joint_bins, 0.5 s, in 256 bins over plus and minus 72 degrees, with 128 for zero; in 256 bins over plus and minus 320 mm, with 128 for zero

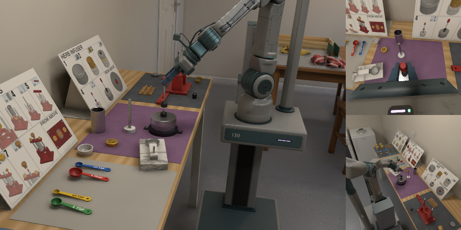R joints 61 -7 17 131 -52 29 -102, 312 -354 207, 13 -68 -72, -98 -18 0, 20. Torso joints 465. Base. Camera 1668 -102 651, -91 -14 -39, -17 98 4

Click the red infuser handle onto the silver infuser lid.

129 131 130 131 117 126 141 1 128 128 128 128
